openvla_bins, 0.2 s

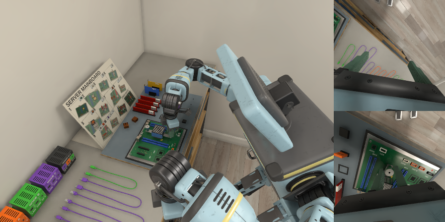R 17 108 1154, 0 72 69, 32 65 -69, 28. L 7 282 643, 0 72 69, 18 68 -71, 110. Base. Camera 947, 0 -72 -69

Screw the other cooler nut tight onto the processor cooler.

128 128 128 128 66 69 65 128 128 128 128 128 128 255 128 128 128
